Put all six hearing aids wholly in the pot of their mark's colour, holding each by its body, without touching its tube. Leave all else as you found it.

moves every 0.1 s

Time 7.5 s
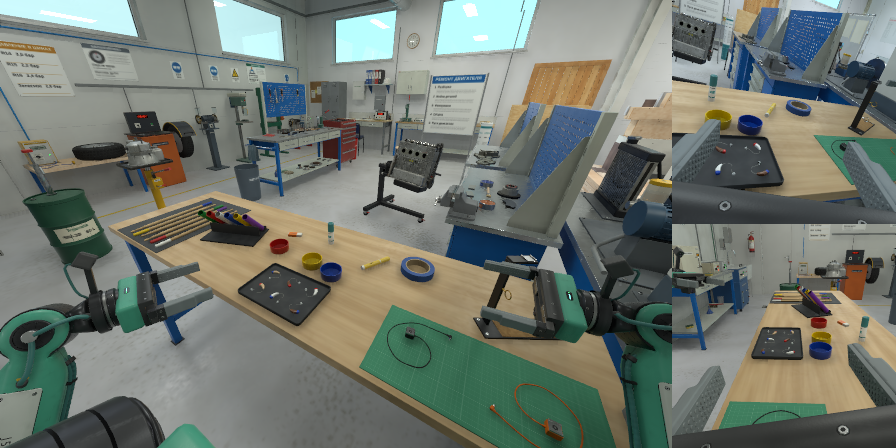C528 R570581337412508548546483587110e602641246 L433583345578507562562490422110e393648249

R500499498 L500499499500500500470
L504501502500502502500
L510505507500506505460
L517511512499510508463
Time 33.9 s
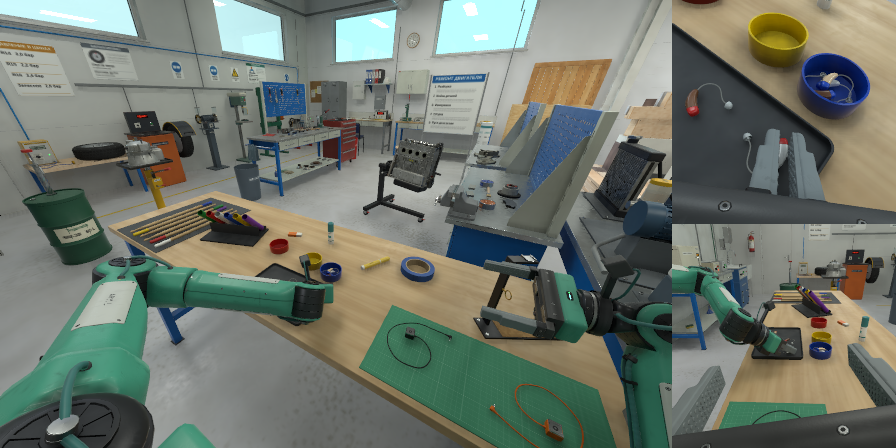C528 R570581336412508548546483587110e602641245 L483635394498558581600500502009e393585342

L500498499500500500506
hold
L500499499
hold
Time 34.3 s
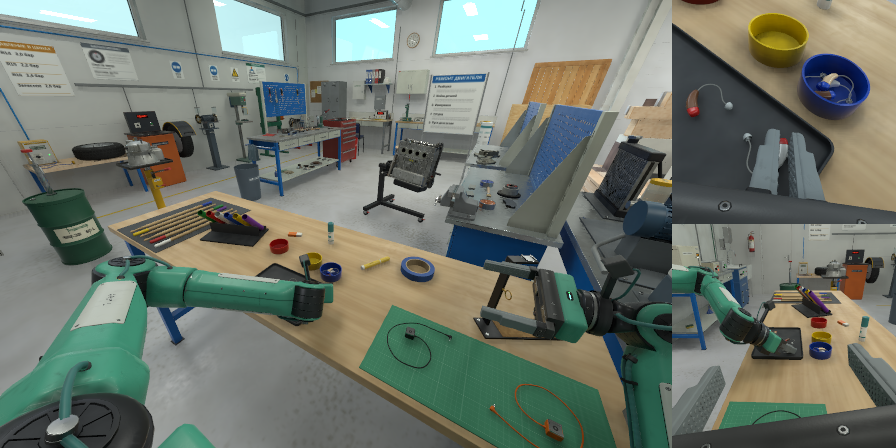C528 R570581336412508548546483587110e602641245 L483635394498558581600500502009e393585342

hold
L500492498
L499486500
L494480509500498500500
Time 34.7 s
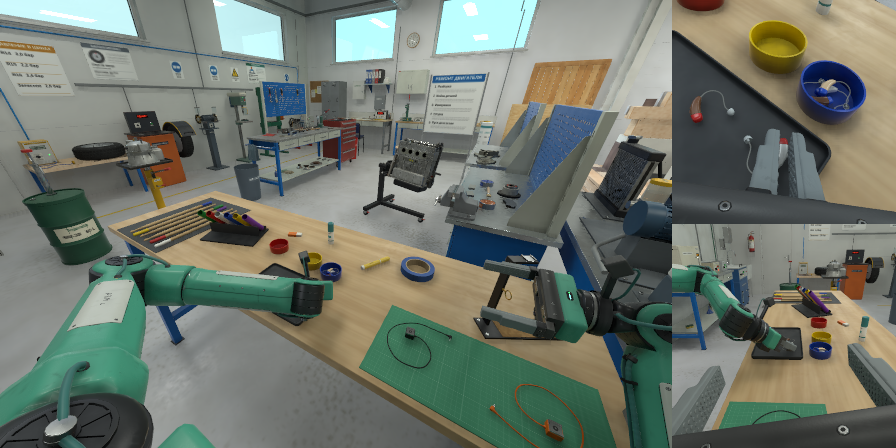C528 R570581336412508548546483587110e602641245 L483632394498558581600500502009e393584342

L488478519500495500500
L481480530500493500500
L477485538500492500500
L474490543499492500500
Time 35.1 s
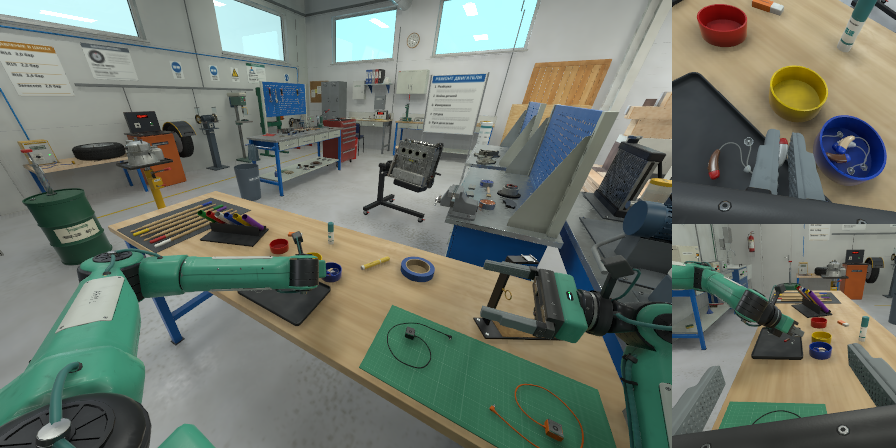C528 R570581337412508548546483587110e602641245 L476625406491559580599500511009e391581341

L473493543498492500500e502494502
L473495543498491500500e504494504
L474496543498492499500
L474498542498492499500
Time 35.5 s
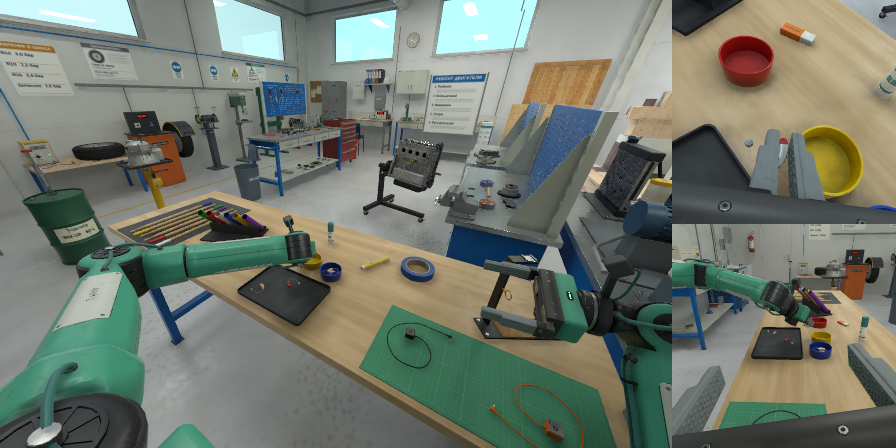C528 R570581336412508548546483587110e602641245 L463623428481562576597500525009e391579342

L473498542497492499500
L474500542497492499500
L474501542496492499500
L475502541496492499500
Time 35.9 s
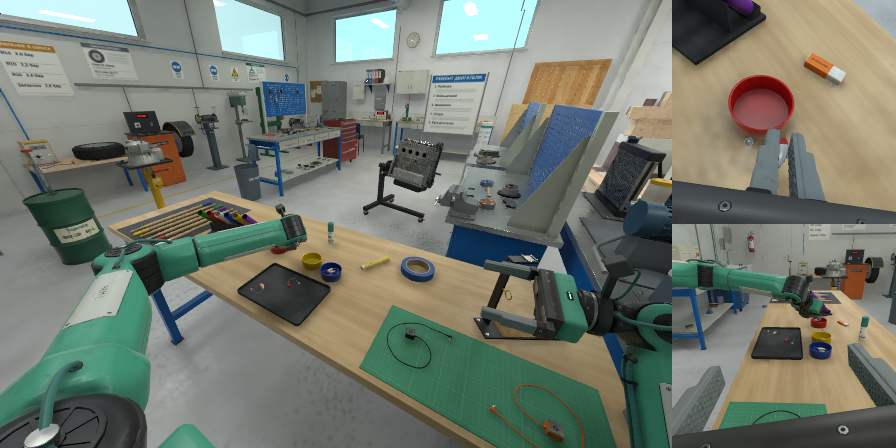C528 R570581336412508548546483587110e602641245 L451624446473567569593500536009e396580345

L476503538496493499500
L482504528497495499500e518501510
L489503518498496499500e514500507
L495500508e509499505
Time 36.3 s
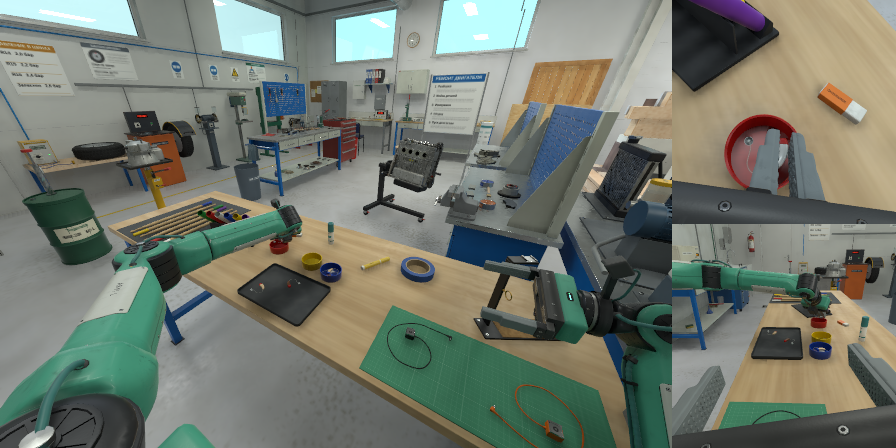C528 R570581336412508548546483587110e602641245 L444626457469570564590500543009e402580349

Le505500503
hold
hold
hold
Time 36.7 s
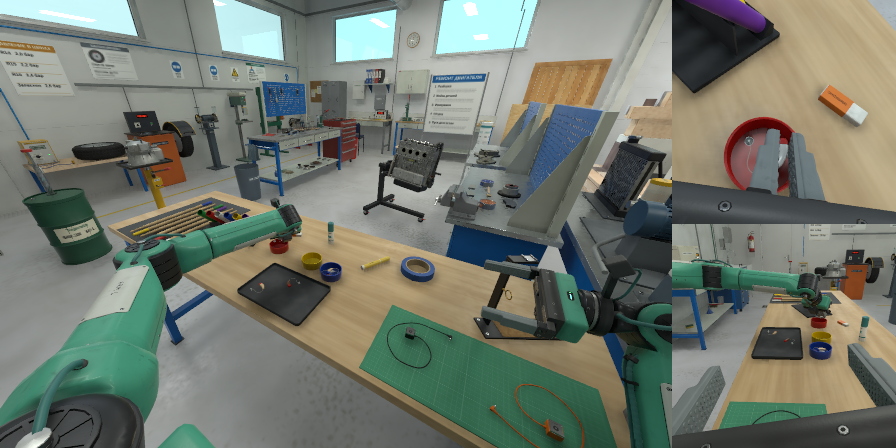C528 R570581336412508548546483587110e602641245 L444626457469570564590500543009e403579349

hold
L497502498497500498500
L494506497494500497500
L495512497493500496500
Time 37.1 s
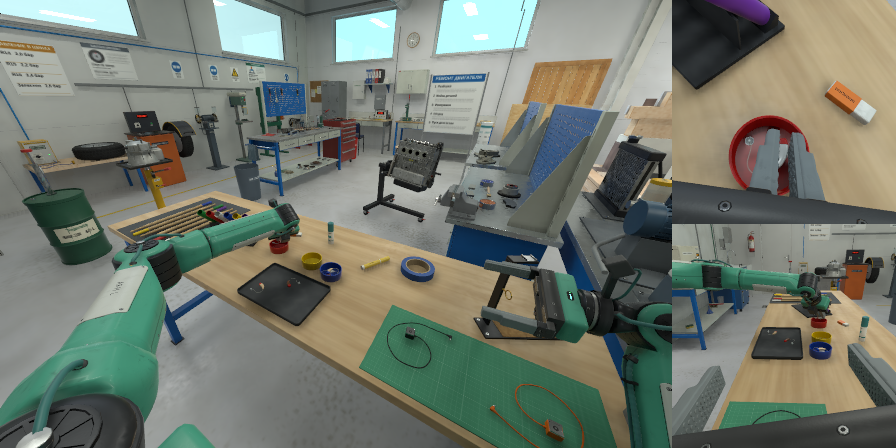C528 R570581336412508548546483587110e602641245 L442628457471574560590500543009e402579349

L499516498493500497500
L501514499496500498500
L501509499
L500505498
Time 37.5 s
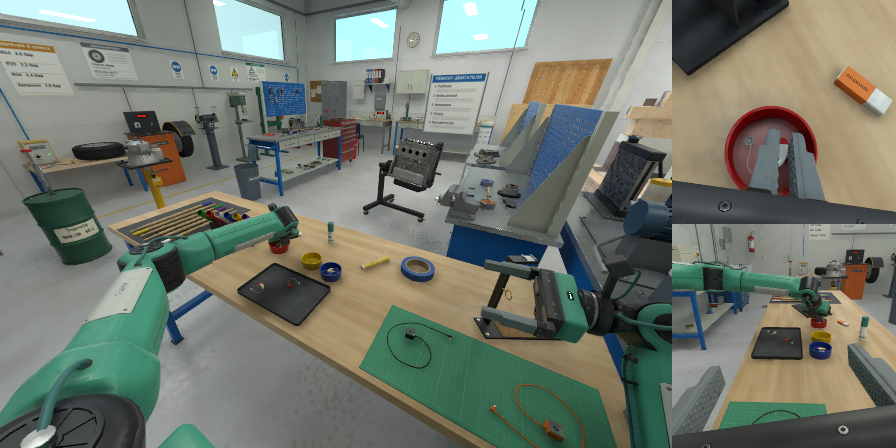C528 R570581336412508548546483587110e602641245 L442633457473578556590500543009e404581349

L500502498500500500510
L500500499500500500507
L500499499
hold
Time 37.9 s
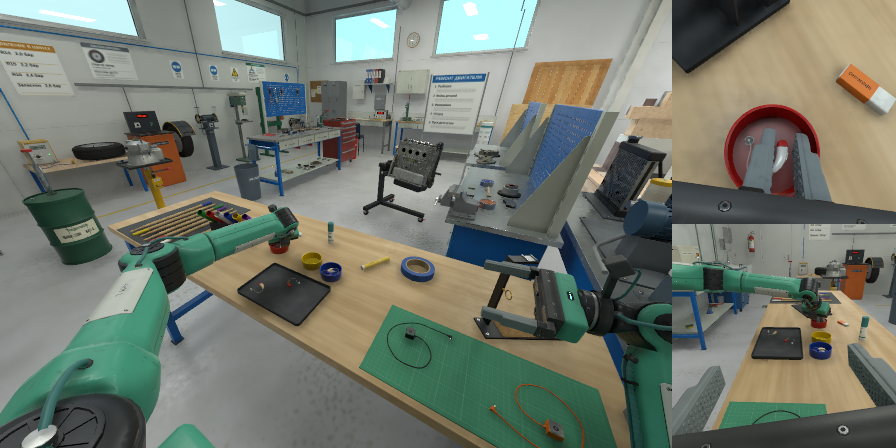C528 R570581336412508548546483587110e602641245 L442634457473578556590500543016e404581349

hold
hold
hold
hold
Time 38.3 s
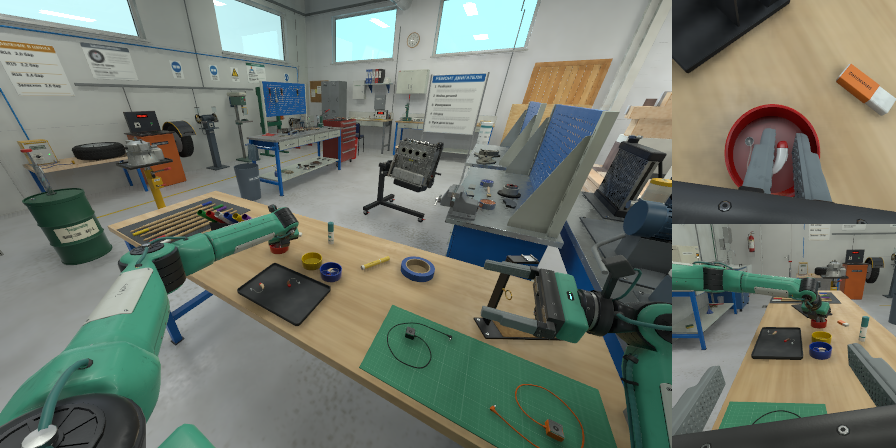C528 R570581336412508548546483587110e602641245 L442634457473578556590500543016e404581349

hold
L500492499
L500486498
L501481498504500502500
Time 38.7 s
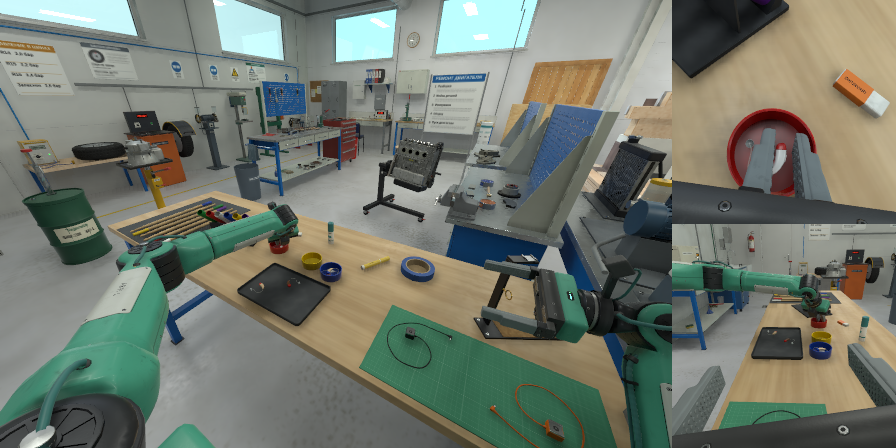C528 R570581336412508548546483587110e602641245 L442631457473578557590500543016e403581349

L502480495508500504500
L505481485509500504500
L509484472507500503506
L512489460506500503500
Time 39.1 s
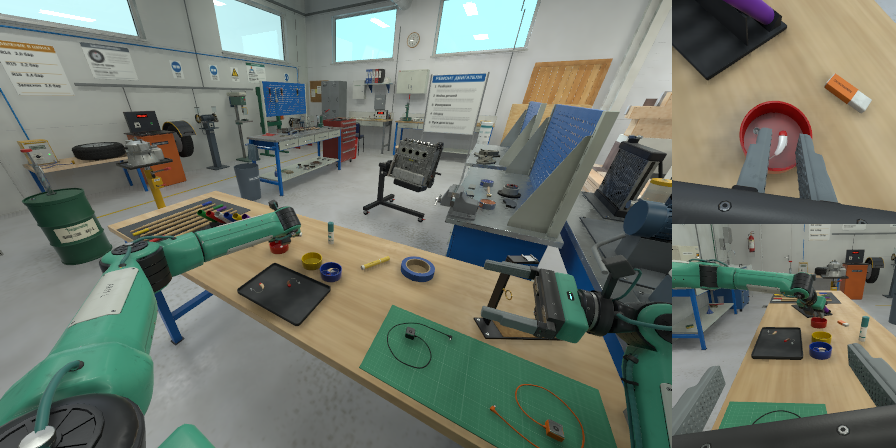C528 R570581336412508548546483587110e602641245 L444625451469570564590500543022e398579346

L515493453506499503500
L517497450506499503500
L518499450505500503500
L517501450504500502500
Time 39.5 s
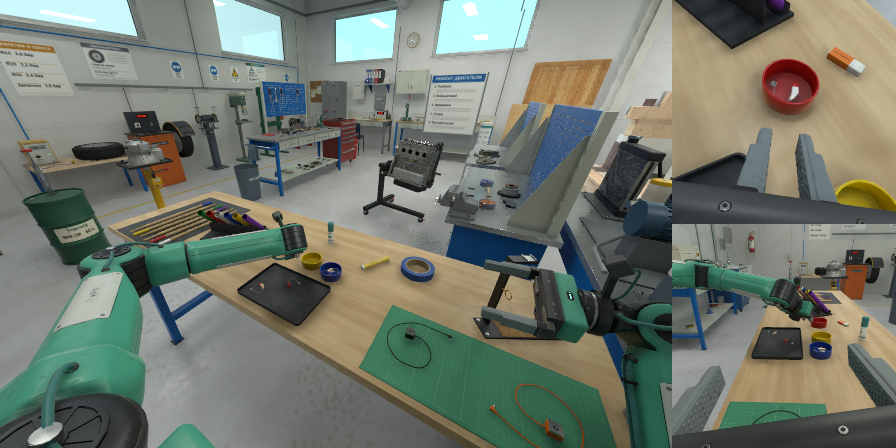C528 R570581336412508548546483587110e602641245 L452623429466562571590500543022e392579342

L516502449504499502500
L516504449503499502500e499502499
L516505450502499501500e502502501
L516506451
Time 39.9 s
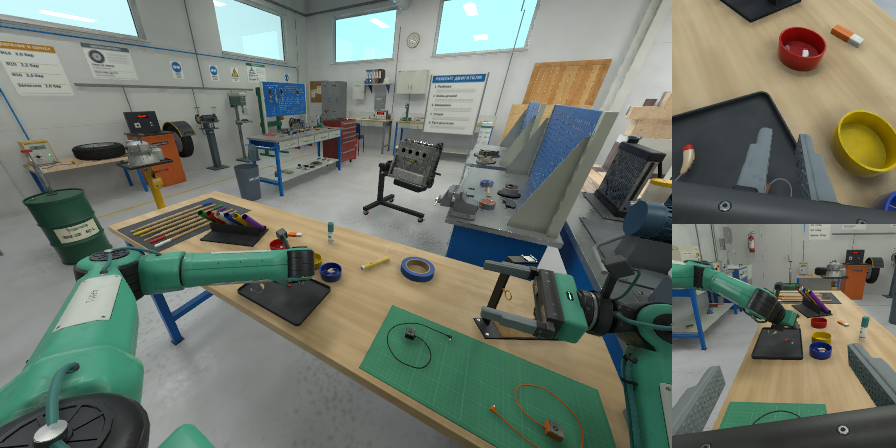C528 R570581336412508548546483587110e602641245 L459625408465558573590499544022e390580341

L514508454501499501500
L511509465
L507509477
L503505488
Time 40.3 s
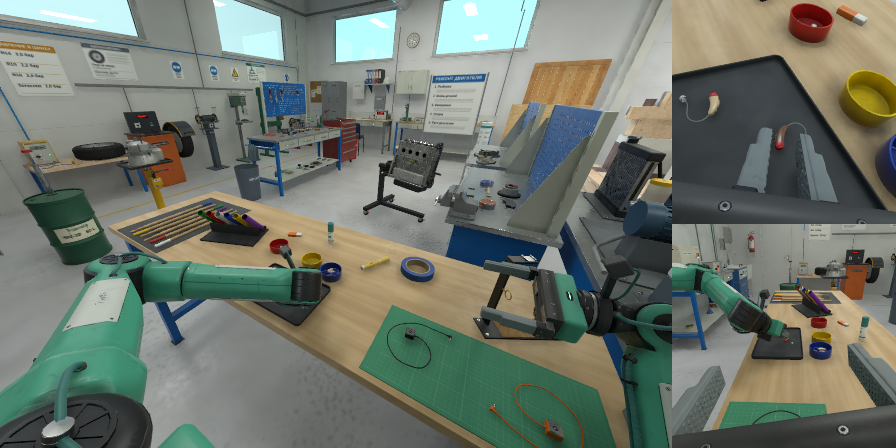C528 R570581337412508548546483587110e601641245 L463629396464557574590500544022e392583342

hold
hold
hold
L496502508
L492505516
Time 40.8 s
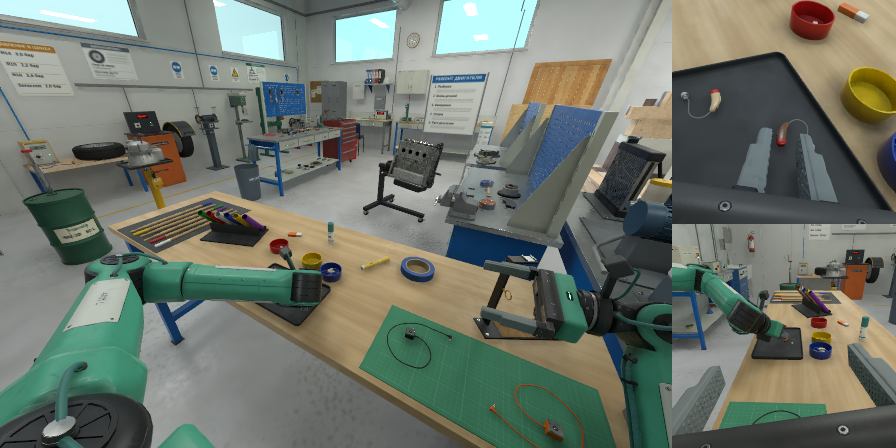C528 R570581337412508548546483587110e601641245 L462630397464557573590500544022e392583342

L492509515
L496510507
L499508502
L500505500
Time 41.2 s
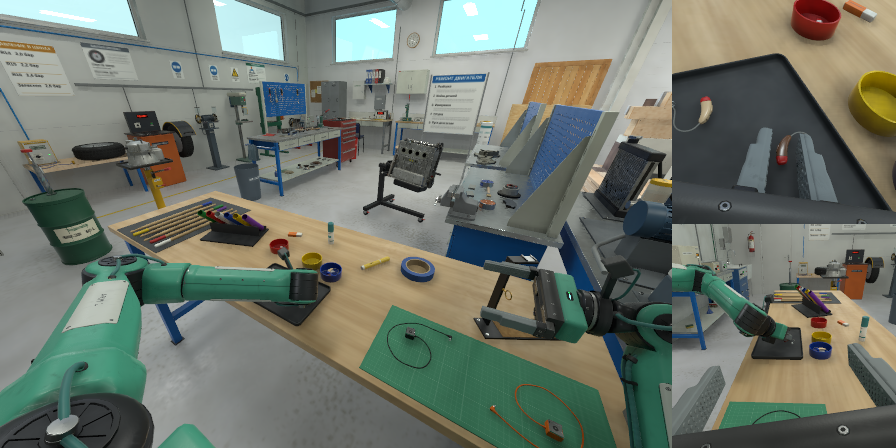C528 R570581336412508548546483587110e602641245 L460634401463557573590500545022e391584341

L501502499
L501501498
hold
hold
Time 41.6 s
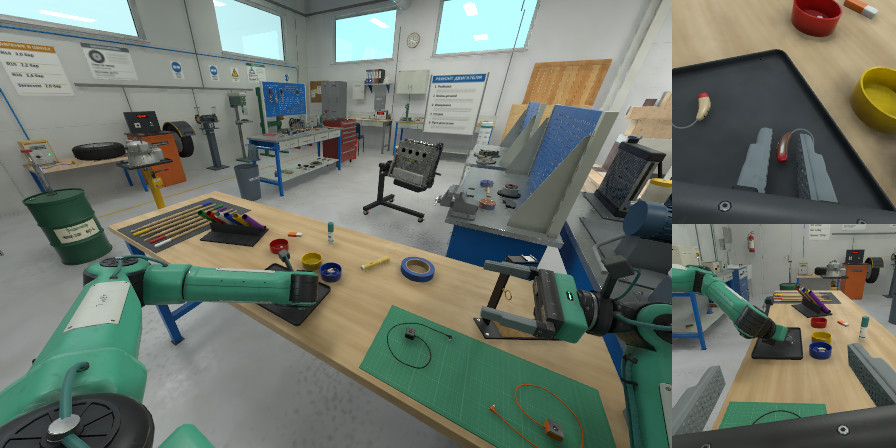C528 R570581336412508548546483587110e602641245 L460635401463557573590500544022e391584341

L500498499500500500485
hold
hold
hold
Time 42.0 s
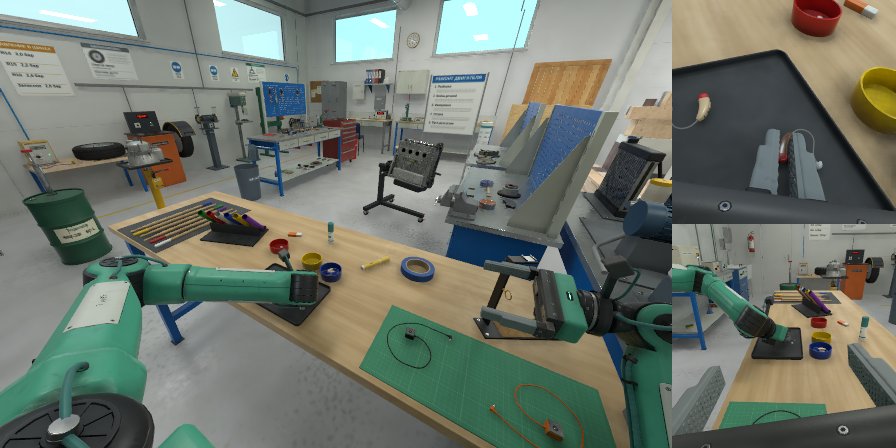C528 R570581336412508548546483587110e602641245 L460635401464557573590500544009e391584341

hold
hold
L500492499
L499485501500499500500
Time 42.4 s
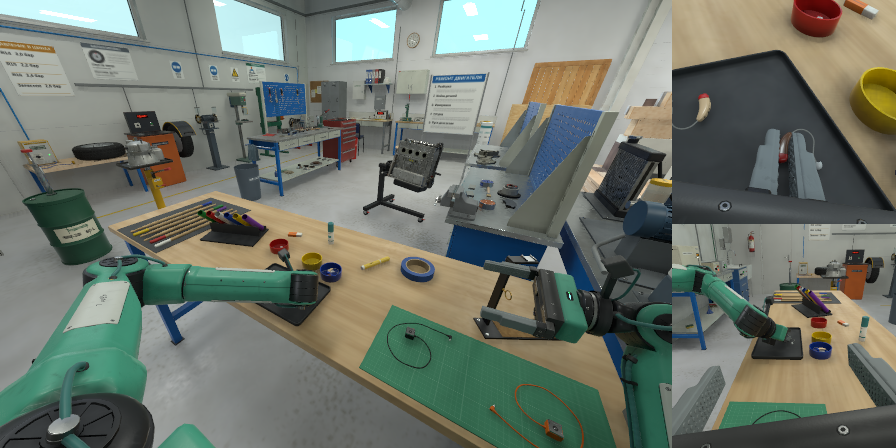C528 R570581336412508548546483587110e602641245 L460634401463557573590500544009e391584341

L496478510500497500500
L491476521500496500500
L486479536500494500500e504491505
L482485545500493500500
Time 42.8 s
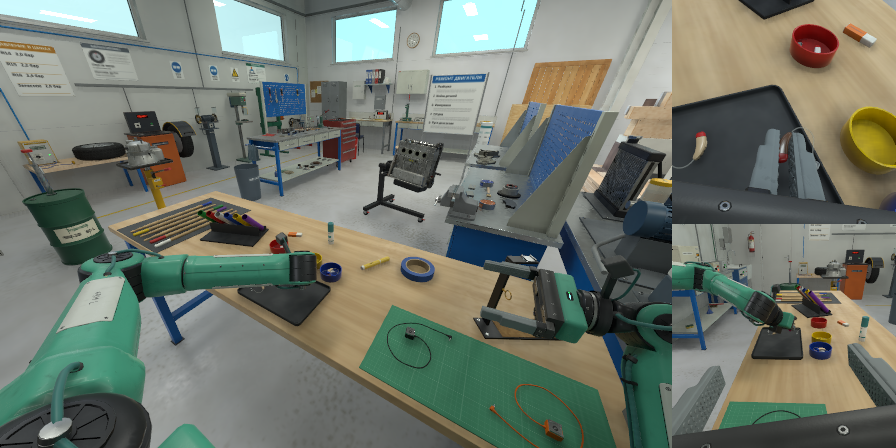C528 R570581337412508548546483587110e602641245 L456626410459558571587500550009e391581342

L481490550501493500500
L480494550501493500500
L480497550500492500500
L481499550500492500500
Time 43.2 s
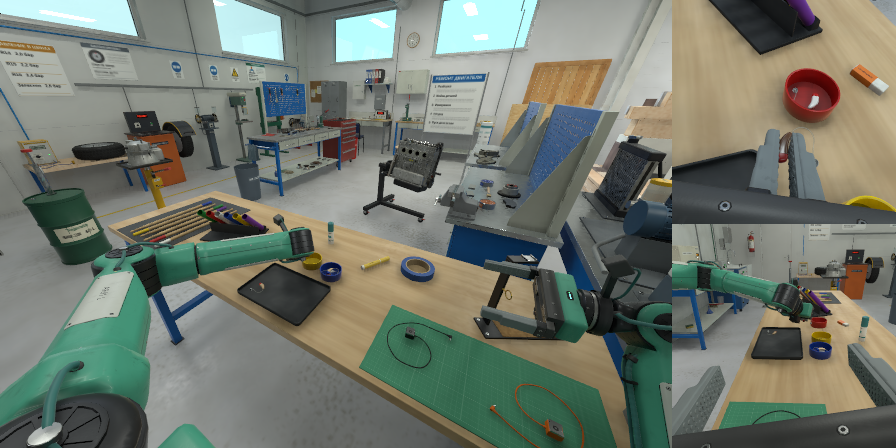C528 R570581336412508548546483587110e602641245 L448623429453558567582500558009e396581345

L481502550501493500500
L481504547501494500500
L486504536501495500500
L491504523501497500500
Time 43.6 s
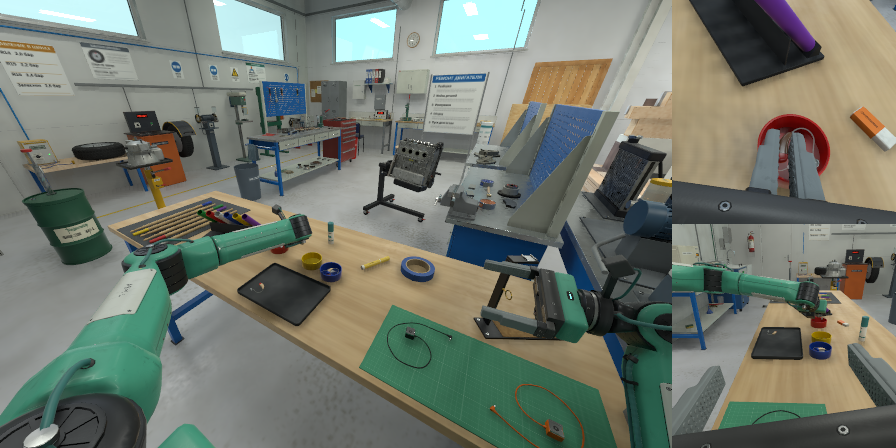C528 R570581336412508548546483587110e602641245 L440625451446558561574500567009e406583350

L496502511
hold
hold
L501498498
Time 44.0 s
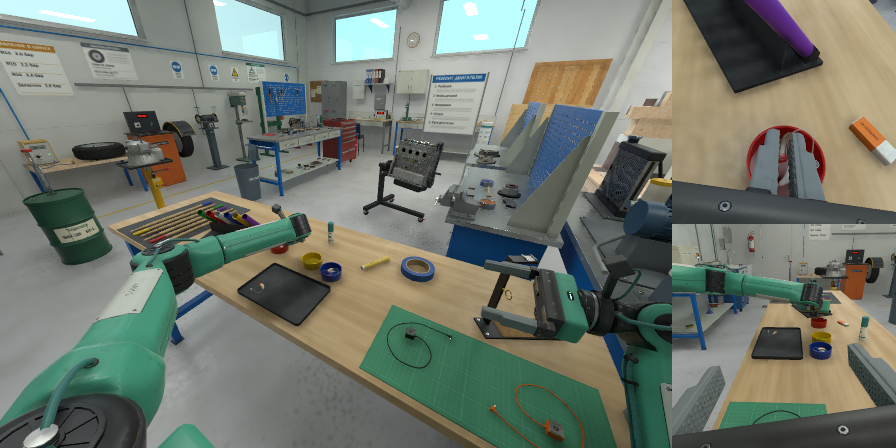C528 R570581336412508548546483587110e602641245 L439626454445558560574500567009e408583351

hold
hold
hold
L500500499
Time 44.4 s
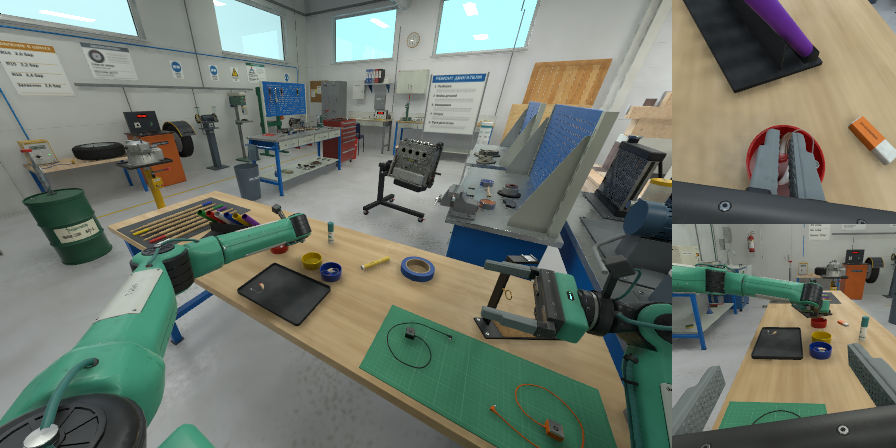C528 R570581336412508548546483587110e602641245 L439626454445558561574500567009e407583351

L500507499
L501514499500499501500e507502502
L501514499e507502502
L500509499500500500500e505505501
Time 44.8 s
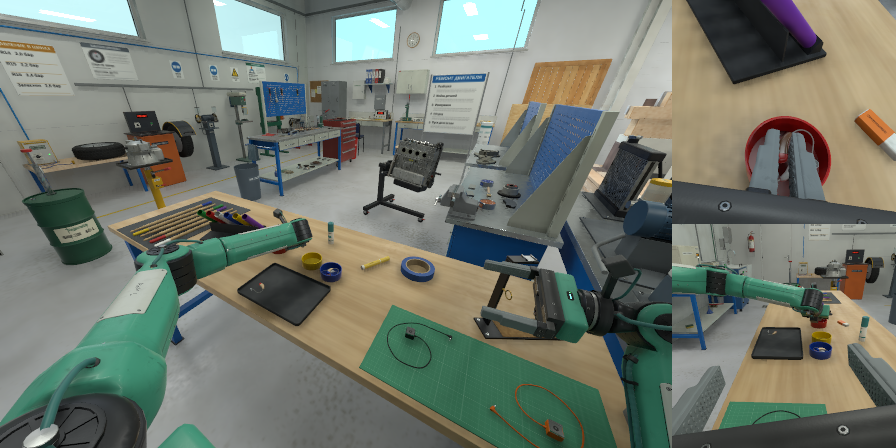C528 R570581336412508548546483587110e602641245 L439631454444557560573500568009e409584351

L499504498e502504500
L500502498500500500507
hold
hold
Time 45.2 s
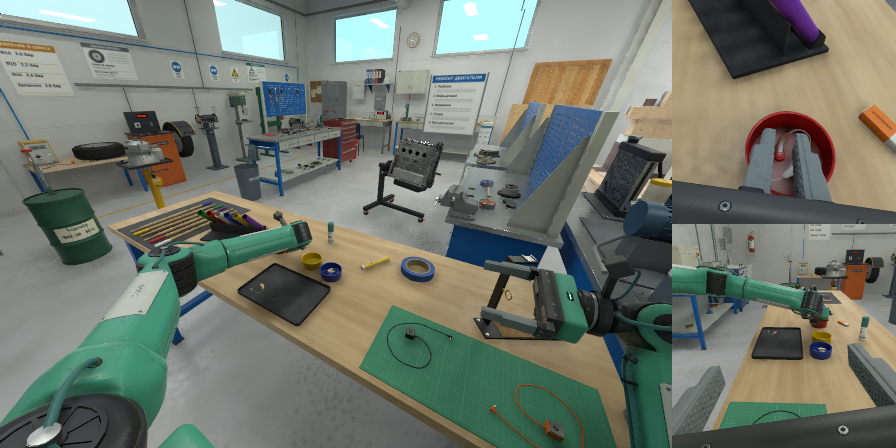C528 R570581336412508548546483587110e602641245 L439633454444557560574500568016e409585351

hold
hold
hold
L500493498
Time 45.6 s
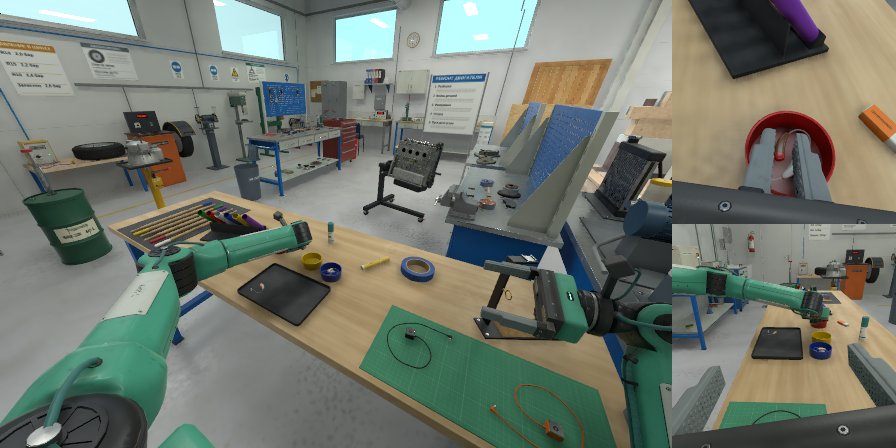C528 R570581336412508548546483587110e602641245 L439633454444557560574500568016e409585351

L500488498
L500485499
L500484496
L502483483
